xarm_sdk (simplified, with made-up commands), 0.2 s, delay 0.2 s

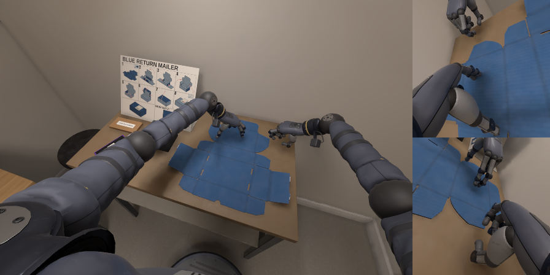R 683 -146 29, 4 13 -99, 30 94 14, 18, tips 17 24 106, 17 70 107, 6 43 74, -10 40 66, -22 40 59. L 659 72 30, 0 0 -100, -39 92 0, 96, tips 15 12 123, 24 -106 124, 6 -106 125, -10 -40 66, -21 -39 60. Base. Head 17 49. Camera 124 23 614, 63 20 -75, 30 -96 0
right.set_servo_cartesian([683.4, -145.7, 28.8, 171.8, 0.1, 162.1])
right.set_gripper_position(158)
right.move_thumb(16.6, 23.9, 106.5)
right.move_index(17.0, 70.0, 107.3)
right.move_middle(6.0, 43.5, 74.4)
right.move_ring(-9.7, 40.2, 66.5)
right.move_little(-21.7, 39.5, 59.4)
left.set_servo_cartesian([659.2, 71.8, 29.6, 180.0, 0.2, -157.0])
left.set_gripper_position(850)
left.move_thumb(15.3, 12.3, 122.9)
left.move_index(23.6, -105.7, 124.0)
left.move_middle(5.9, -105.7, 125.1)
left.move_ring(-9.8, -40.0, 66.2)
left.move_little(-21.2, -39.2, 59.6)
base.move(0.0, 0.0, 0.0)
head.move(17.2, 48.8)

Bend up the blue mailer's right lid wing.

right.set_servo_cartesian([683.2, -147.4, 24.1, 171.8, 0.0, 162.1])
right.set_gripper_position(160)
right.move_thumb(16.9, 24.0, 106.3)
right.move_index(17.0, 70.2, 107.4)
right.move_middle(6.0, 43.5, 74.5)
right.move_ring(-9.8, 39.6, 66.0)
right.move_little(-21.4, 39.5, 60.1)
left.set_servo_cartesian([657.3, 62.5, 2.9, 180.0, 0.2, -156.7])
left.move_thumb(15.3, 11.8, 122.9)
left.move_middle(6.0, -105.9, 125.1)
left.move_ring(-9.8, -40.0, 66.3)
left.move_little(-20.9, -39.2, 60.2)
